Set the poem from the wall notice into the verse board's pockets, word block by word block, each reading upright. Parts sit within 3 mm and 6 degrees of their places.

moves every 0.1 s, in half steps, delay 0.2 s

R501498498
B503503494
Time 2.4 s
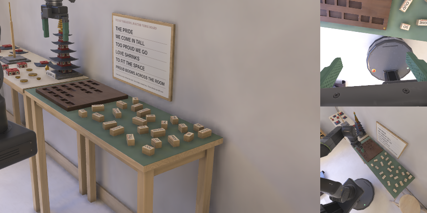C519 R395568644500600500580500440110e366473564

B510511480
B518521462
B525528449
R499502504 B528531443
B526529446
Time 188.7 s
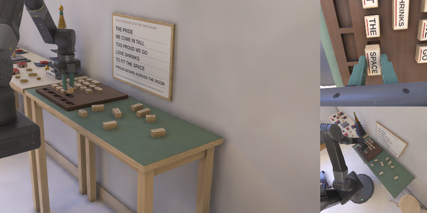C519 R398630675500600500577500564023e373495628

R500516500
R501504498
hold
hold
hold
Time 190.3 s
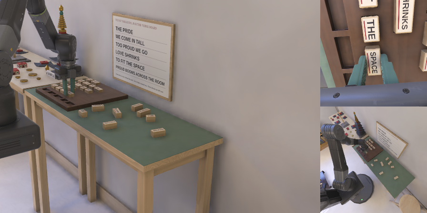C519 R398637676500600501576500565023e374499632

R501498498500500500515
hold
hold
hold
hold
hold
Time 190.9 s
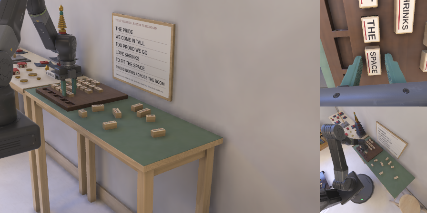C519 R398637676500600501576500565038e374500632

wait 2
R501486496
R502474492502502501500
R516464473502510501500
R536460448500520500500
R553468424500534500500
R565480406498550499500
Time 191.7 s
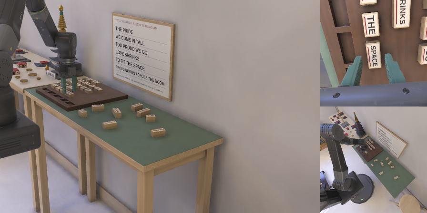C519 R400632673499600501578500562038e375496628

R569486397498558499500
R570490395500562500500
R570494395500562500500
R572496396498562499500
R572498396498562499500
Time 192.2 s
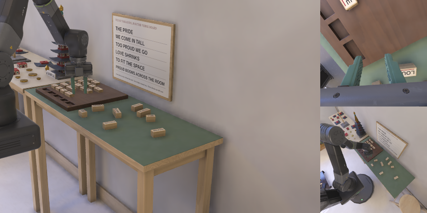C519 R417627649500600502598500520038e385488614

R572500396498562499500
R572502396498564499500
R571506398498564499500
R568508403498562499500
R562508410498560499500
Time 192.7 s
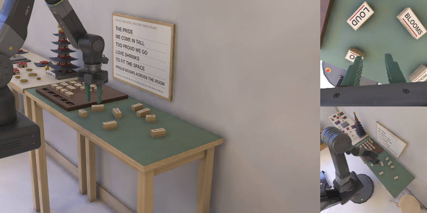C519 R437627620500600501592501461038e399485601

R551510423498556499500
R540510441498548499500
R528510462499534498500
R515508477499520498500
R505504491
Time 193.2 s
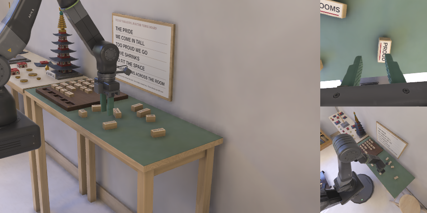C519 R453629598499600500559501419038e412488591

R501500498500502500500
hold
R498500499
hold
hold
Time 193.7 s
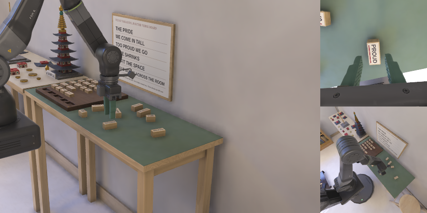C519 R455631595500600500551500414038e414489590

hold
R498500501
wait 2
R498498499
hold
R498504499
R499514498
R499524498
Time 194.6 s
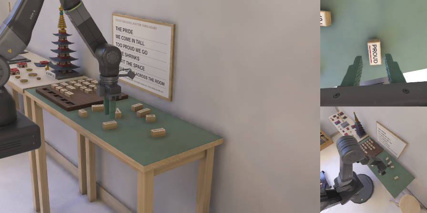C519 R455631595500600500551500414038e414489590

R499532498
R498530499
R498520499
R498510499
hold
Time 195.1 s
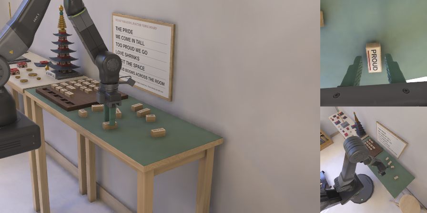C519 R455638595500600500551500414038e420493593

R498500499
R498498499500502500472
hold
hold
hold
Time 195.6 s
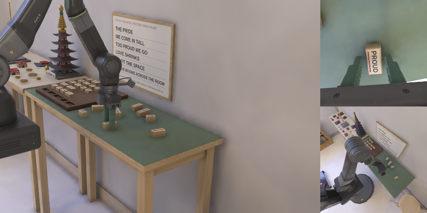C519 R455639595500600500550500414038e421494594

hold
hold
R498500499
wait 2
R498488499
R496474501
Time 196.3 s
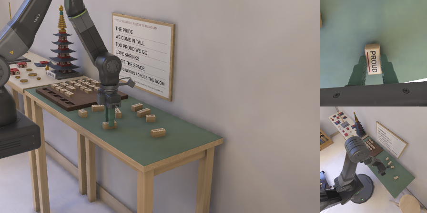C519 R455639595500600500550500414023e421494594

R485456514
R470446533500498500500
R448454558500492500500
R430472577500484500500
R420484587500472500500
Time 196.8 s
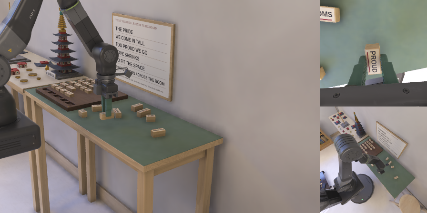C519 R450629600500600500551500414023e412488592

R417490591502460501500
R417492591502454501500
R417494591501452502500
R417496591501450502500
R419498591502450501500
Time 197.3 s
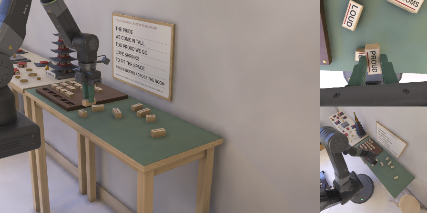C519 R428626624501600500577499436023e394484602

R419498591500452500500
R417498591500450500500
R418500589501450502500
R419502591501450502500
R419504591502450501500
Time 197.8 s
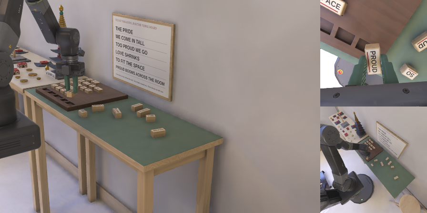C519 R406625650501600500597499478023e379485612

R419504591502452501500
R420506589501452502500
R420506589499450502500
R423506586500450500500
R430508577502452501500
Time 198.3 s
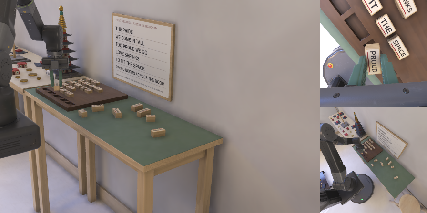C519 R383626675500600500597500524023e366491623

R442510564502456501500
R456510550502462501500
R472508531502474501500
R485508516500486500500
R494504507500494500500
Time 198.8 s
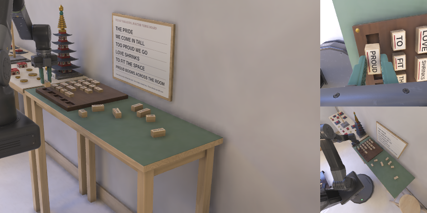C519 R367629693500600500579500561023e356499633

hold
hold
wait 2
R501498496
hold
hold
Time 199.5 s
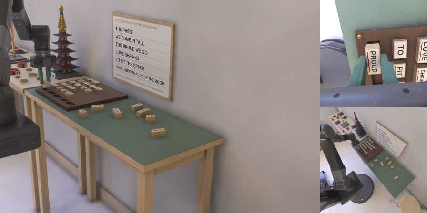C519 R366630695500600500577500564023e355501635

hold
R502510499
R502522499
R501516498
hold
hold
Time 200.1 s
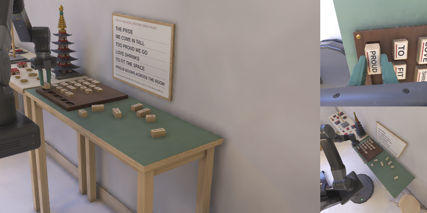C519 R366633694500600500577500564023e355503636

hold
R501500498
R502502499
R502504501
R502506501
R501508498
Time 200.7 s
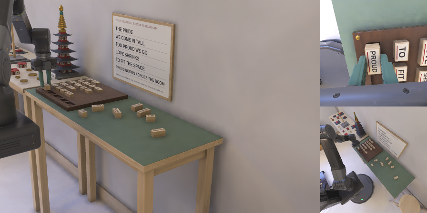C519 R366634694500600500577500564023e355503637

R501506498502500501500
R501506498
R501506498
R501506498
hold
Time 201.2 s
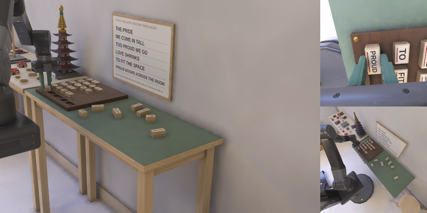C519 R367636695500600501577499564023e355504638

hold
R499498498
hold
hold
hold
R501498498500500500515
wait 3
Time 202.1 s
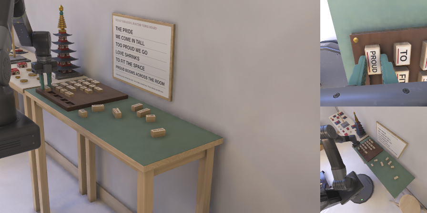C519 R367637695500600500577500564023e355505638

hold
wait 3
R501488498
R506474495
R527464485500506500500
R553462474500512500500
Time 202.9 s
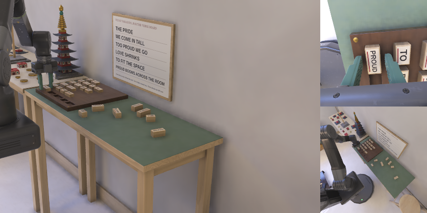C519 R367636695500600500577500564038e355504638

R581470463500524500500
R600482456500534500500
R608488452500538500500
R608490450500540500500
R608492450500540500500
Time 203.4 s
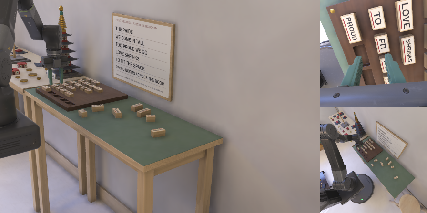C519 R384628687500600500587500550038e365498631

R608494450500540500500
R610494453500540500500
R610496451498540499500
R608498450499540498500
R608498450501540498500
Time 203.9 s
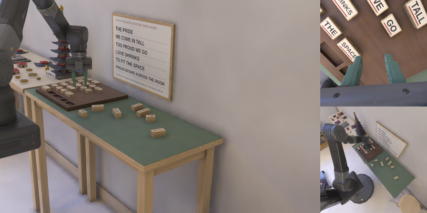C519 R414626674499600501599501513038e382495626

R608500450501542498500
R608502450500542500500
R608504450498540499500
R608506452499540498500
R603506453501540498500
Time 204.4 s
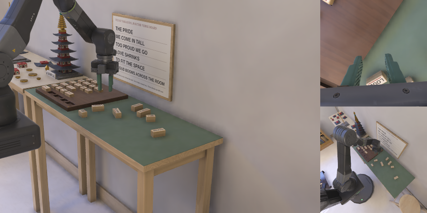C519 R444627661499600501597501474038e400497620

R596506457500540500500
R579508465500536500500
R560508472501530498500
R539508480499522498500
R522506490498512499500
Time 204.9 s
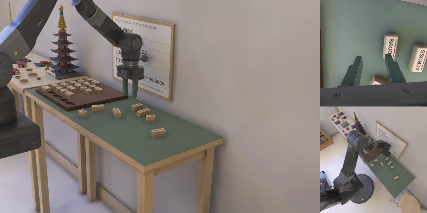C519 R471629649499600500580501440038e416504615

R507504496500506500500
hold
hold
hold
hold
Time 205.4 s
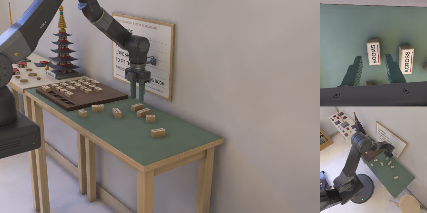C519 R478631647500600500572500431038e420506615

hold
R498498499
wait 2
R498510499
R498522499
R499530498
R499530498
R499526498
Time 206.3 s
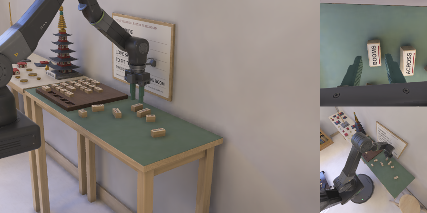C519 R477633647500600500573500431038e421507616

R498516499
hold
hold
R501498498500500500472
hold
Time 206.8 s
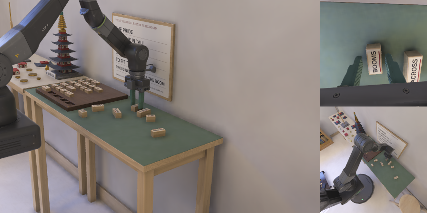C519 R477639647500600500573500431038e423511617

R498500499
hold
hold
hold
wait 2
R499488498
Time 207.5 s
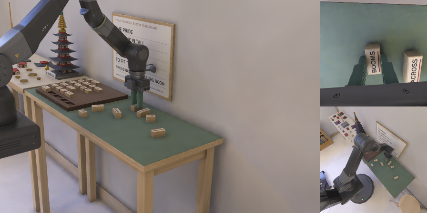C519 R477639647500600500573500431023e423511617

R496472499
R479454506
R458444515
R426454526500508500500
R398470535500520500500
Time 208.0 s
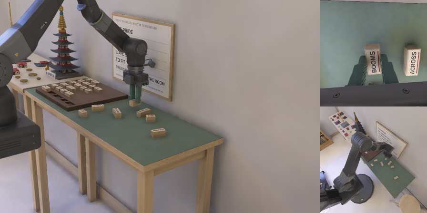C519 R474632648500600500573500431023e420507616

R386482540500536500500
R384488541500548500500
R384492541499556502500
R384494539501560502500
R384496539502560501500
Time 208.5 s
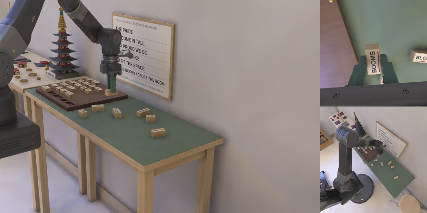C519 R446626658501600500548499412023e402497618

R384498539502560501500
R384500539499560502500
R386502540499560502500
R386504540502560501500
R386506540502562501500
